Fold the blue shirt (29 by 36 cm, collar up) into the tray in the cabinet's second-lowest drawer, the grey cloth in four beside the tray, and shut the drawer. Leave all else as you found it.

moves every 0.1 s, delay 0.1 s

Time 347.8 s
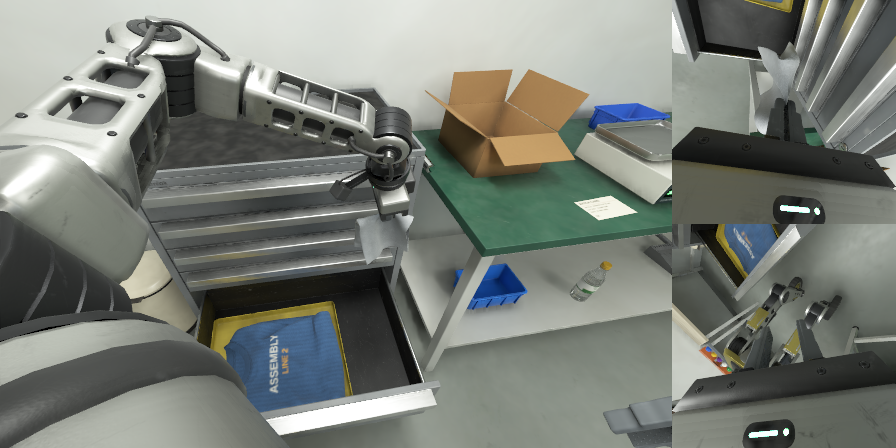C542 R581601272442581504579558480035e617534201 L525596363513594533485469594004e449522341 E540542

R500523500e500522501 L500522500e501521500
R500525501e500523501 L500525500e501523500
R501525500e500524501 L500525500e501524500
R501523500e500523500 L500524500e501524500
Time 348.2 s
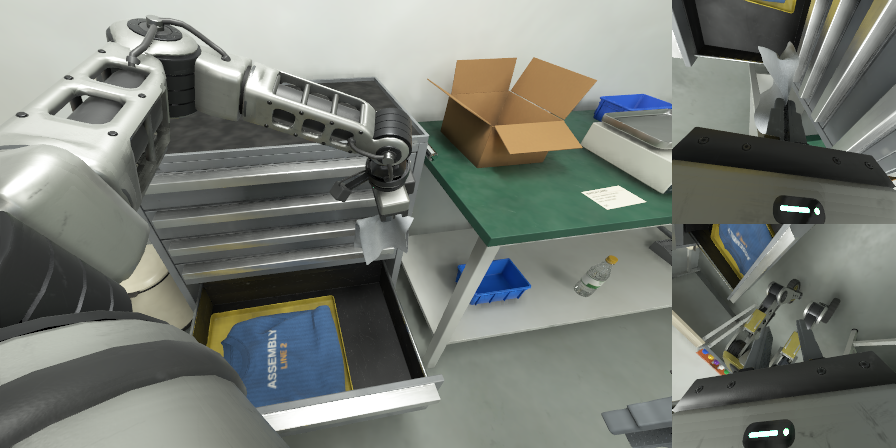C542 R581602272442581504579558480035e616534202 L525597363513594532485469594004e450522341 E540542

R500523500e500523500 L500523500e501523500
R500522500e500522500 L500522500e500522500
R500521500e500522500 L500521500e500522500
R500521500e500522500 L500521500e500522500
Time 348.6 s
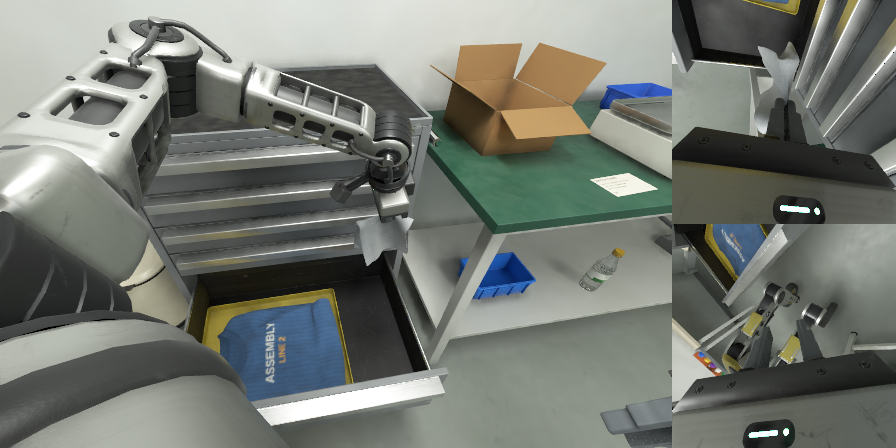C542 R581602272442581504579558480035e616535202 L525597363513594532485469594004e450524341 E540542

R500522500e500522500 L499522500e500522500
R500521500e500521500 L499520500e500521500
R500519500e500520500 L500519500e500520500
R500520500e500520500 L500520500e501521500
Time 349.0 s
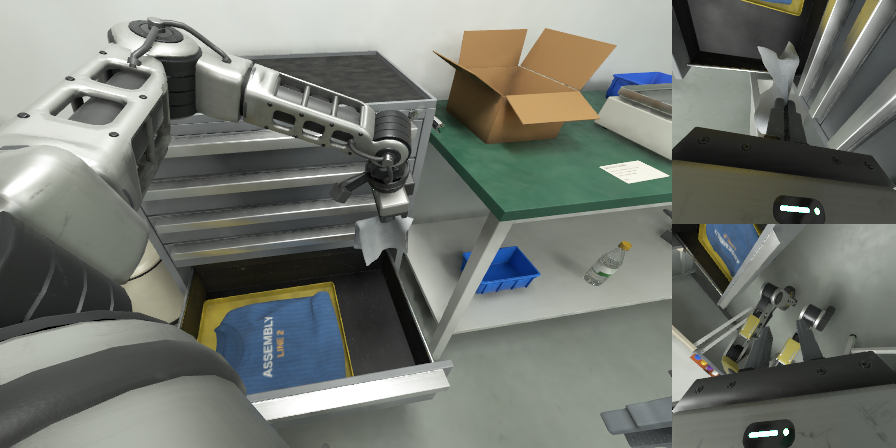C542 R581602272442581504579558480035e616534202 L525597363513594533485469594004e449523341 E540542

R500522500e500522500 L500523500e501522500
R500522500e500522500 L500521500e501522500
R500521500e500522500 L500521500e501522500
R500522500e500522500 L500522500e501522500
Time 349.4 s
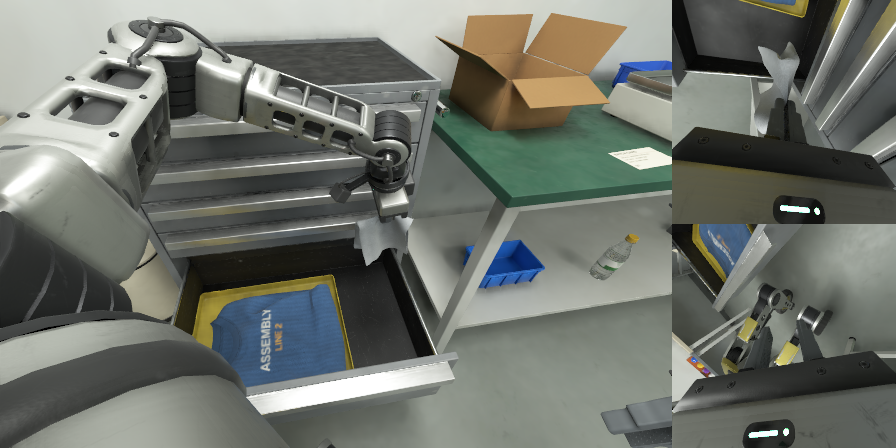C542 R581602272442581504579558480035e616534202 L525597363513594532485469594004e450523341 E540542

R500523500e500522500 L500523500e501523500
R500522500e500522500 L500522500e501523500
R500521500e500522500 L500521500e500523500
R500523500e500523500 L500522500e501523500
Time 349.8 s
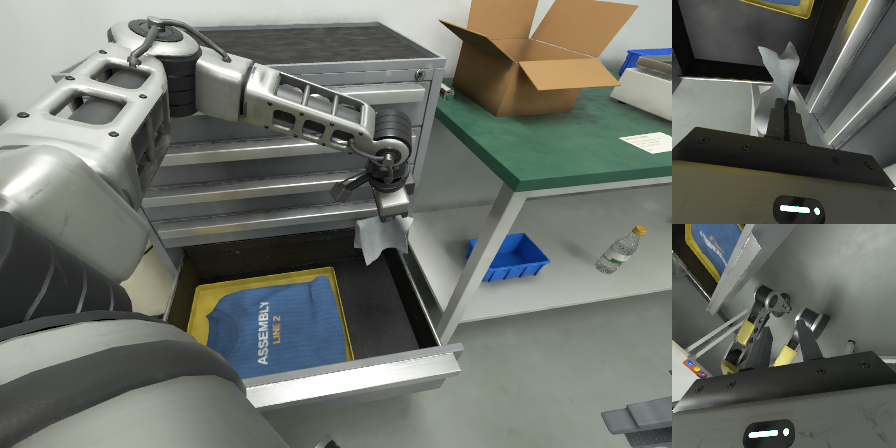C542 R581602272442581504579558480035e616534202 L525597363513594533485469594004e450523341 E540542

R500522500e500523500 L500522500e501522500
R500522500e500522500 L500522500e501522500
R500523500e500522500 L500523500e501523500
R500522500e500523500 L500522500e501523500
